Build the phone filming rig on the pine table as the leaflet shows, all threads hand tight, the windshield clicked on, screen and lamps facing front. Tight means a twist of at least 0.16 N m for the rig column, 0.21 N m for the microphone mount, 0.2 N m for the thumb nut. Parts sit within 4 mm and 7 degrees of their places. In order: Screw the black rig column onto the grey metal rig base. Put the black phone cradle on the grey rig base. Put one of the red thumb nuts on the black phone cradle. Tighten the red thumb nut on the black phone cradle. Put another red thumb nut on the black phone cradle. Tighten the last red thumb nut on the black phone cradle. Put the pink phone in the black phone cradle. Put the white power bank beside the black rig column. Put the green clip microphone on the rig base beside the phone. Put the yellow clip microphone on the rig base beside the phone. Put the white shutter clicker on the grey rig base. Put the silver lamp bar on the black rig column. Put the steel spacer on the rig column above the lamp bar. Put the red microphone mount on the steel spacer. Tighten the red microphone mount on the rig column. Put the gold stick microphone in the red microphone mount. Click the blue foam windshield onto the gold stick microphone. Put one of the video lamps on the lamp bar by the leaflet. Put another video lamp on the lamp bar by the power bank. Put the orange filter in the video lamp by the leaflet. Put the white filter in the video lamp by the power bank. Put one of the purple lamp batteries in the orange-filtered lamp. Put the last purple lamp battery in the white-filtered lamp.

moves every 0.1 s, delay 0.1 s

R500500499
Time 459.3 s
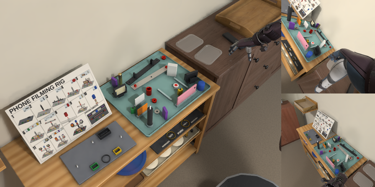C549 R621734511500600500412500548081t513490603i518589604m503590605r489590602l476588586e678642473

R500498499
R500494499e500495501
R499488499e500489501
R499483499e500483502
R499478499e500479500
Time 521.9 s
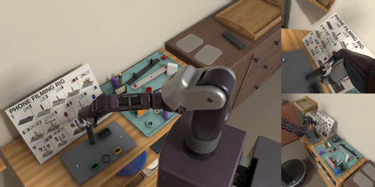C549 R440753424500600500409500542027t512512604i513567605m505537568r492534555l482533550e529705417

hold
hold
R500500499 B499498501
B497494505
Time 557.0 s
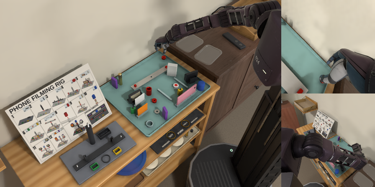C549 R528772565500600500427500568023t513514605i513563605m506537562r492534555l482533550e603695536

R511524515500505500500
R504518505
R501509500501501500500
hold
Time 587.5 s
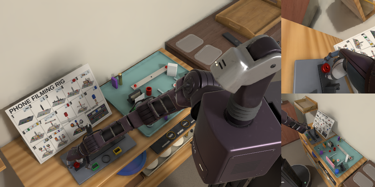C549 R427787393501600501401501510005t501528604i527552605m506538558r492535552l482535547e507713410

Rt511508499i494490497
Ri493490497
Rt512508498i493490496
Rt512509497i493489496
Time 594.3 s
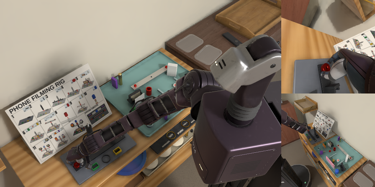C549 R427787393501600501401501510011t515523605i514556606m506538558r492535552l482535547e507713410

Rt502496499i499504499
Rt500496500
Rt495497500i504502500
Rt488500500i511499500
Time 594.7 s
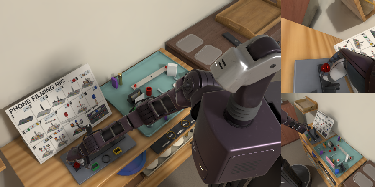C549 R427787393501600501401501510017t516519604i512560605m506538558r492535552l482535547e507713410

Rt484504500i514496500
Rt488507500i512494500
Rt496509500i504492500
Rt505512499i497489498
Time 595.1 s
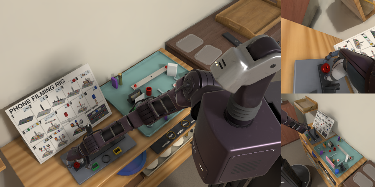C549 R427787393501600501401501510011t500523605i528556605m506538558r492535552l482535547e507713410

Rt509514498i493486496
Rt511509499i493489497
hold
Rt511508498i493490496
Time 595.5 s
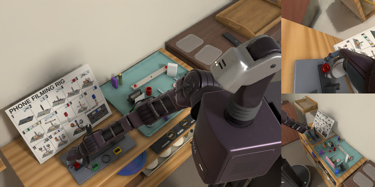C549 R427787393501600501401501510005t503527605i526552605m506538558r492535552l482535547e507713410

Rt511509497i493489495
Rt511510496i493489495
Rt511512496i493488496
Rt510513496i494488496
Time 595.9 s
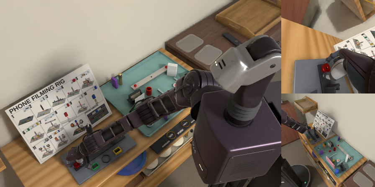C549 R426787393501600501401501510010t508524605i521555605m506538558r492535552l482535547e507713410

Rt509514496i495487496
hold
Rt503500500i498500500
Rt502497499i499503500
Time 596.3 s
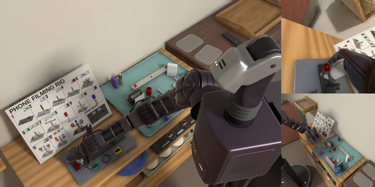C549 R427787393501600501401501510012t516523605i512556605m506538558r492535552l482535547e507713410

Rt501496500i499504500
Rt497497499i502503499
Rt490499500i508501500
Rt485503500i514497500
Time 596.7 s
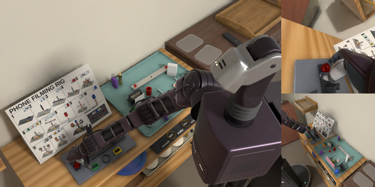C549 R427787393501600501401501510017t515519604i513560605m506538558r492535552l482535547e507713410

Rt486506500i514494500
Rt493508500i508492500
Rt501510499i499490498
Rt508513499i493487497
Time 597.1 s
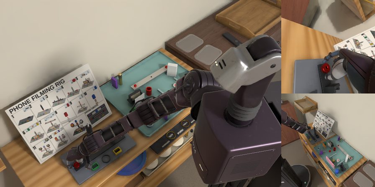C549 R427787393501600501401501510010t500524605i528555605m506538558r492535552l482535547e507713410

Rt509513498i492487496
Rt511508499i494490497
R501500500i494490496
Rt512509498i494490496
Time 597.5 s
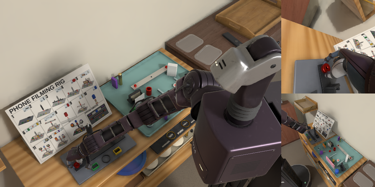C549 R426787393501600501401501510005t503527605i525552605m506538558r492535552l482535547e507713410

Rt512510497i493489496
Rt512511496i493489495
Ri493488495
Rt510513495
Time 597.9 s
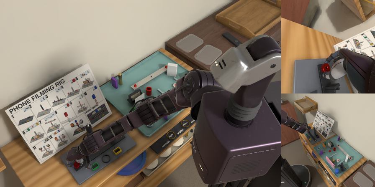C549 R426787393501600501401501510010t508524605i520555606m506538558r492535552l482535547e507713410

Ri497486496
Rt506515495
Rt502498500i498502500
Rt501495500i498504500
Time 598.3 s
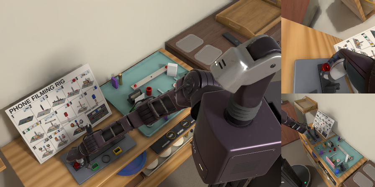C549 R427787393501600501401501510011t516523604i513557605m506538558r492535552l482535547e507713410

Rt499495500i499504500
Rt493497500i505502500
Rt487501500i512498500
Rt485505500i515495500
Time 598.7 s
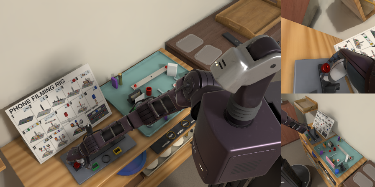C549 R427787393501600501401501510018t512518605i515561605m506538558r492535552l482535547e507713410

Rt489508500i510493500
Rt498510500i503491499
Rt506513498i496488497
Rt510514498i493486496
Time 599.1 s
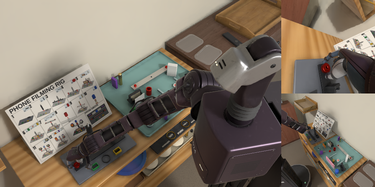C549 R427787393501600501401501510006t501527605i528553605m506538558r492535552l482535547e507713410

Rt511508499i493489497
Rt511508499
Rt511508498i492490496
Rt511509497
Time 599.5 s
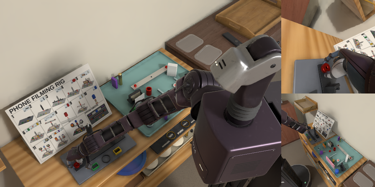C549 R427787393501600501401501510006t504527605i525553606m506538558r492535552l482535547e507713410

Rt511510496i492489495
Rt511512496
Rt510513495i494487495
Rt508514496
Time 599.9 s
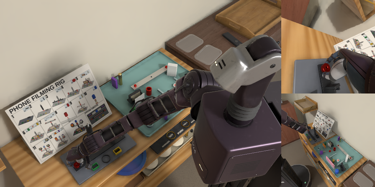C549 R426787393501600501401501510011t511523605i518556605m506538558r492535552l482535547e507713410

Rt507514496i498486496
Rt502499500i498500500
Rt502496500i499504500
Rt501496500
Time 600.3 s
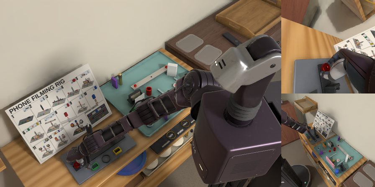C549 R427787393501600501401501510013t516522605i512557605m506538558r492535552l482535547e507713410

Rt496497500i503503500
Rt489500500i510500500
Rt484504500i514496500
Rt486506500i513494500
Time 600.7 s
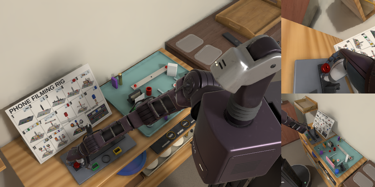C549 R427787393501600501401501510017t509519605i519560605m506538558r492535552l482535547e507713410

Rt494508499i506492499
Rt503511499i498489498
Rt509514498i493487497
Rt511509499i493489497
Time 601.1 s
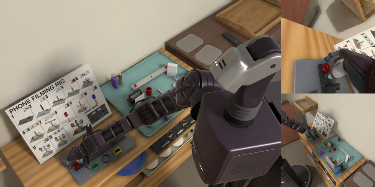C549 R427787393501600501401501510004t501528604i527552605m506538558r492535552l482535547e507713410

Rt511508499
Rt511508498i493490496
Rt511509498
Rt511510496i493489495
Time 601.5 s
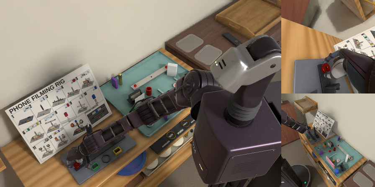C549 R426787393501600501401501510007t505526605i524554606m506538558r492535552l482535547e507713410

Rt511511496i494488495
Rt511512496i494487496
Ri495487496
Rt508514496
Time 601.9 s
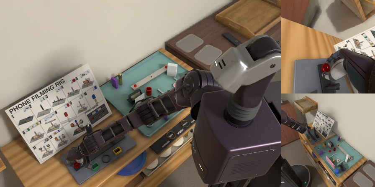C549 R426787393501600501401501510011t512523605i517556605m506538558r492535552l482535547e507713410

Rt504500500i497499500
Rt502497500i498502500
Rt501496500i498504500
Rt499497499i501503499
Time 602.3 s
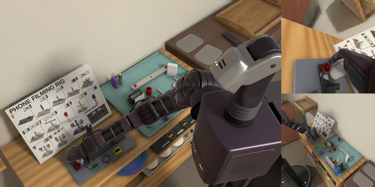C549 R427787393501600501401501510015t516521605i513558606m506538558r492535552l482535547e507713410

Rt492498499i507501499
Rt486502500i513498500
Rt484506500i514495500
Rt491508500i509493500
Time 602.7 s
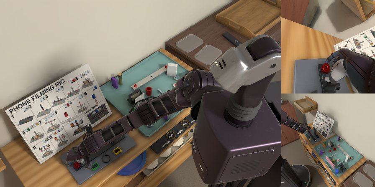C549 R427787393501600501401501510016t506520605i522559605m506538558r492535552l482535547e507713410

Rt500510499i501490499
Rt507513498i494487497
Rt509513498i492486496
Rt511508499i493489497
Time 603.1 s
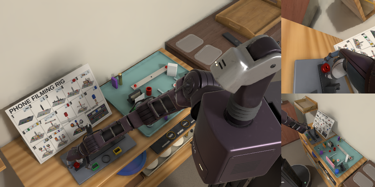C549 R427787393501600501401501510004t501528604i527552605m506538558r492535552l482535547e507713410

hold
Rt512508498i494489496
R501500499t512509497i493489495
Rt512510497i492489495
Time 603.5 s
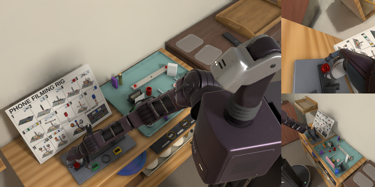C549 R426787393501600501401501510007t504526604i524554606m506538558r492535552l482535547e507713410

Rt512511496i493488495
Rt511513496i494487496
Rt510514496
hold
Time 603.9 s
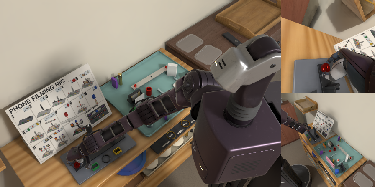C549 R427787393501600501401501510011t512523605i515557605m506538558r492535552l482535547e507713410

Rt503499500i498500500
Rt502496500i499504500
Rt500495500
Rt495497499i504502499
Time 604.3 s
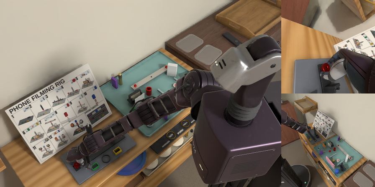C549 R427787393501600501401501510015t516521605i512559605m506538558r492535552l482535547e507713410

Rt488500500i511499500
Rt485505500i515496500
Rt488507500i512493500
Rt496509499i504492499
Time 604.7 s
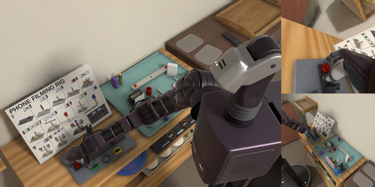C549 R427787393501600501401501510014t503521605i525558605m506538558r492535552l482535547e507713410

Rt504512499i496489498
Rt509513498i492487496
Rt511509499i493489497
hold
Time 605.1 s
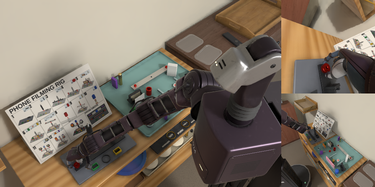C549 R426787393501600501401501510005t502528604i525553605m506538558r492535552l482535547e507713410

Rt511508498i494489496
Rt511509497
Rt512510496i493488495
Rt512511496i493488495
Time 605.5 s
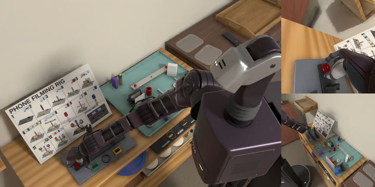C549 R426787393501600501401501510008t505525604i523554606m506538558r492535552l482535547e507713410

Rt512512496i494487495
Ri495487496
Rt509514496
Rt504500500i497500500
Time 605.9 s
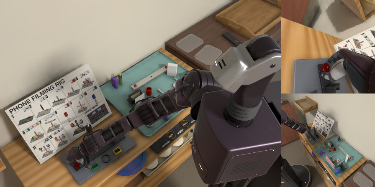C549 R426787393501600501401501510011t513523604i514556605m506538558r492535552l482535547e507713410

Rt503497500i499503500
Rt503496500i500504500
Rt499497500i503503500
Rt491499500i508500500
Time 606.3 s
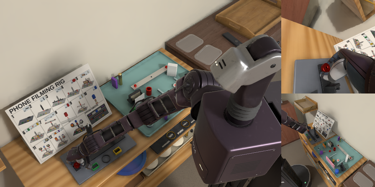C549 R427787393501600501401501510017t516520605i512560605m506538558r492535552l482535547e507713410

Rt485503500i513496500
Rt485506500i513494500
Rt492508499i507493499
Rt501510499i499490498
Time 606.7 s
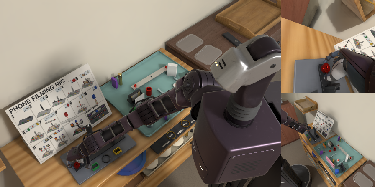C549 R427787393501600501401501510012t501522605i527556606m506538558r492535552l482535547e507713410

Rt508513498i494487496
Rt509513498i493487496
Rt511508499i494489497
Ri494490497
Rt511509498i493490496
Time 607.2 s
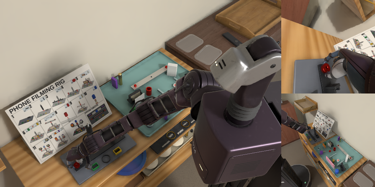C549 R426787393501600501401501510005t502528604i526552605m506538558r492535552l482535547e507713410

Rt512509497i493489496
Rt512510496i493489495
Rt512511496i493488495
Rt512512496
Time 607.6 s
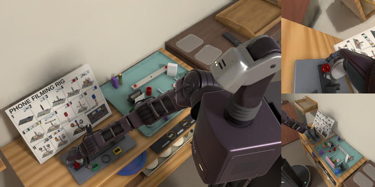C549 R426787393501600501400501510009t506525604i521555605m506538558r492535552l482535547e507713410

Ri496487496
Rt510514496
Rt506509498i499491498
Rt506500499i499499499
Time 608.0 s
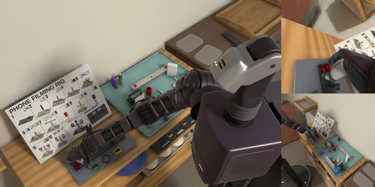C549 R426787393501600501400501510011t510523604i514556605m506538558r492535552l482535547e507713410

Rt506495500i498504500
hold
Rt501497500i500503500
Rt498499500i501501500
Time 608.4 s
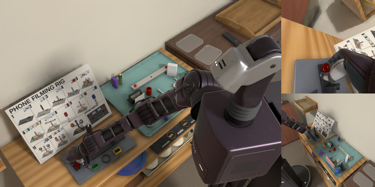C549 R427787393501600501401501510017t516519604i512560605m506538558r492535552l482535547e507713410

Ri502501500
Rt501500500i499500500
Rt499500500i499500500m500499503r500500501l500500501
Rt498500500m500499504r500499504l500499503
Rr500499503
R500499499499500500500r500499503l501499502
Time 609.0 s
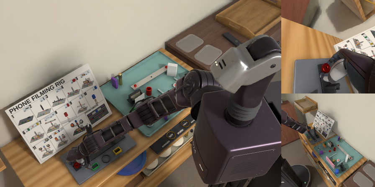C549 R427787393501600501401501510018t514518604i512561605m506537560r492534553l482534548e507713410

R500499498499500501500
R500498497499500501500i501500500
R501499497499500501500
R501499499
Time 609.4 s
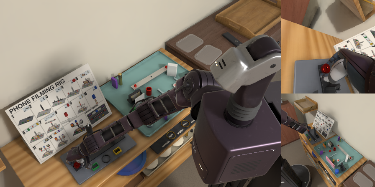C549 R426787392500600500401500510018t513518604i512561605m506537562r492533556l482533550e507714410

hold
hold
Rt500504500i500496500
hold
Rt500504500i500496500
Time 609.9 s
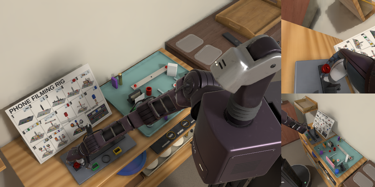C549 R426787392500600499401500510017t513519604i513560605m506537562r492533556l482533550e507714410

Rt500501500i500496500
Rt500506499i500493499r500500499
Rt502521493i503480493m500500498r500500498l500500498
Rt504533485i506469484m500500497r500500497
Rt504535483i506467482l500500498
Rt505535483i506466482m500500497r500500497l500500498
R501499499500504500500t505535483
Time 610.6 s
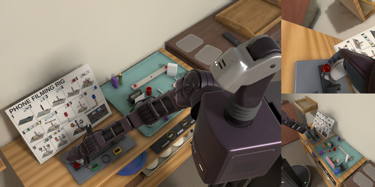C549 R426787392500600499400500510010t512523604i513555605m506537559r492533553l482533548e507714410

R501499499500508500500m500500497r500500498l500500498
R501499499500511500500r500500498
R501499500501512500500
R501499500501511500500m500500498r500500498l500501498
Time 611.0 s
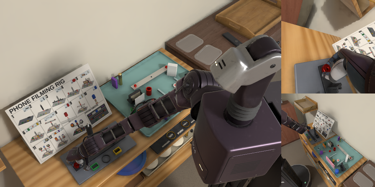C549 R426787392500600499402500521010t510523604i513555605m506537556r492533550l482533546e508715408

R501499500500511500500
R501499500500511500500t510535482m500500498r499501498
R501499500500511500500
R501499500501507500500i505467482m500501499l500501499
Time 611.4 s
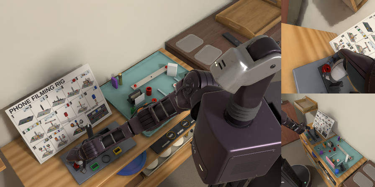C549 R426787392500600499406500535010t508524604i514555605m506537554r492534548l482534544e508716404

hold
hold
R501499500500505500500t512535482r500501499l500500499
R501499500500509500500
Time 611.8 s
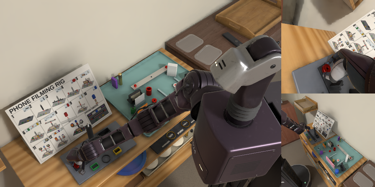C549 R426787392500600500408500539010t508524604i514555605m506538553r491534548l482535543e508716403

R501499500500511500500
R501499500500511500500e496499494
R501499500500510500500t513535482r500501500
R501499500501510500500
